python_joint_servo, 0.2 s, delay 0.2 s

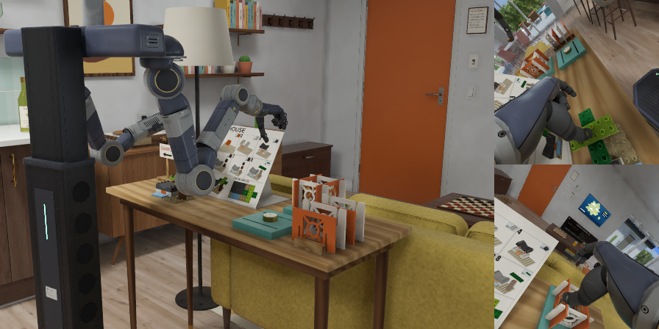R joints 41 19 -25 121 5 -75 5, 511 -327 281, 43 -11 -90, 87 -23 44, 70, tips 14 4 124, 24 90 125, 6 89 125, -10 41 66, -22 39 59. L joints -13 33 -3 74 43 -103 -73, 441 -14 115, -7 -4 -100, 20 98 -5, 50, tips 17 -2 124, 14 -91 125, 6 -44 74, -10 -40 66, -21 -39 59. Torso joints 630. Base. Camera -1028 -1157 523, 84 51 -20, 52 -85 0
right.servo_j([0.709, 0.334, -0.439, 2.115, 0.093, -1.310, 0.087])
right.gripper.move(0.070)
right.move_thumb(0.014, 0.004, 0.124)
right.move_index(0.024, 0.090, 0.125)
right.move_middle(0.006, 0.089, 0.125)
right.move_ring(-0.010, 0.041, 0.066)
right.move_little(-0.022, 0.039, 0.059)
left.servo_j([-0.219, 0.574, -0.055, 1.296, 0.753, -1.801, -1.282])
left.gripper.move(0.050)
left.move_thumb(0.017, -0.002, 0.124)
left.move_index(0.014, -0.091, 0.125)
left.move_middle(0.006, -0.044, 0.074)
left.move_ring(-0.010, -0.040, 0.066)
left.move_little(-0.021, -0.039, 0.059)
torso.move(0.630)
base.move(0.000, 0.000, 0.000)

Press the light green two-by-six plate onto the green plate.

right.servo_j([0.709, 0.338, -0.438, 2.117, 0.095, -1.315, 0.088])
right.move_thumb(0.015, 0.004, 0.124)
right.move_index(0.024, 0.089, 0.125)
right.move_little(-0.022, 0.040, 0.059)
left.servo_j([-0.214, 0.564, -0.042, 1.297, 0.778, -1.805, -1.293])
left.gripper.move(0.048)
left.move_thumb(0.012, -0.005, 0.124)
torso.move(0.629)
